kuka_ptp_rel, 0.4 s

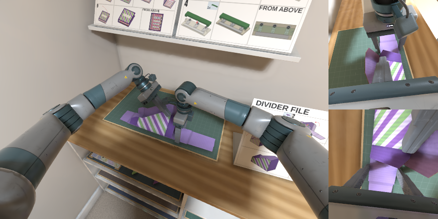R joints 68 10 -80 79 -112 92 -9, 633 21 22, 0 1 -100, 97 -24 0, 87. L joints 61 28 -56 70 -81 84 -71, 683 96 99, -16 -65 -74, -97 24 0, 0. Torso joints 770. Base. Head 10 43. Camera 139 16 650, 71 13 -69, 18 -98 0

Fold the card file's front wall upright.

R: GRIP(74.8)
L: PTP_REL {A1 0.66, A2 5.86, A3 2.88, A4 0.10, A5 4.72, A6 4.35, A7 -3.37}
L: GRIP(42.6)
